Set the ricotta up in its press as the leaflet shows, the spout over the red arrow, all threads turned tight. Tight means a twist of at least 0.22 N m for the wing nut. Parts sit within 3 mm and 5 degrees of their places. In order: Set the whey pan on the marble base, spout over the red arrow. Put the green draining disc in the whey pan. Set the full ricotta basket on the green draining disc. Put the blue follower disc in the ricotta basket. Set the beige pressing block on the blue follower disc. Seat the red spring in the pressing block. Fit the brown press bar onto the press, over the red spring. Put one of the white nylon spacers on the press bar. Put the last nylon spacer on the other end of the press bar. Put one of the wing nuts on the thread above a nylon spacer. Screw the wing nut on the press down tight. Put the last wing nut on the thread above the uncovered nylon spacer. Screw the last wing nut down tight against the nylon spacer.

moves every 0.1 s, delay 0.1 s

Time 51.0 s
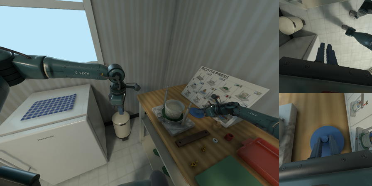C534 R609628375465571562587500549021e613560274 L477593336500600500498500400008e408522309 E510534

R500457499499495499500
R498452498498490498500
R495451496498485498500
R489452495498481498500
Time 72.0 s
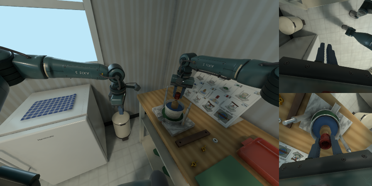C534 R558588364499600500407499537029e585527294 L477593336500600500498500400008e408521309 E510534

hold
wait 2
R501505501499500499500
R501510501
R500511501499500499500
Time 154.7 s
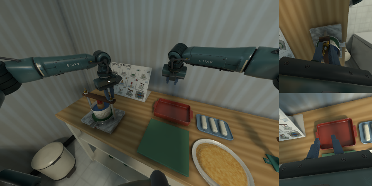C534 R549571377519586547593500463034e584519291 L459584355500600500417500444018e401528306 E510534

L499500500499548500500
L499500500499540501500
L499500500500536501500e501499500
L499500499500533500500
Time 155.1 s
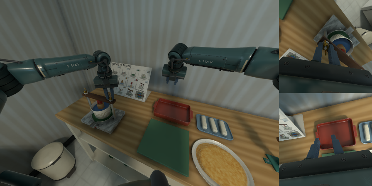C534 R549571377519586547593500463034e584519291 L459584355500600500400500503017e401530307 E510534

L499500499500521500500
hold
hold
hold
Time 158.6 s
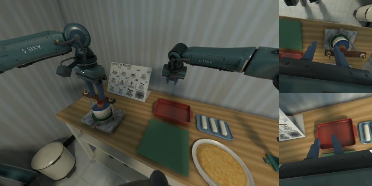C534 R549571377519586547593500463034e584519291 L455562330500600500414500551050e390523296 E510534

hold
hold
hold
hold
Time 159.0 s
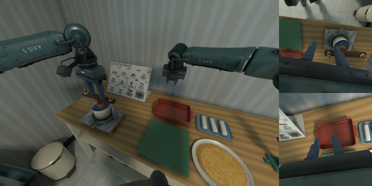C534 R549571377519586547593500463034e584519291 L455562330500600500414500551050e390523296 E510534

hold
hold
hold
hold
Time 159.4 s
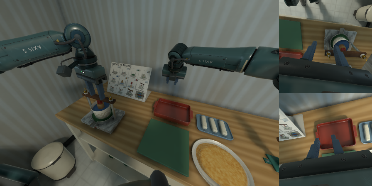C534 R549571377519586547593500463034e584519291 L455562330500600500414500551050e390523296 E510534

done
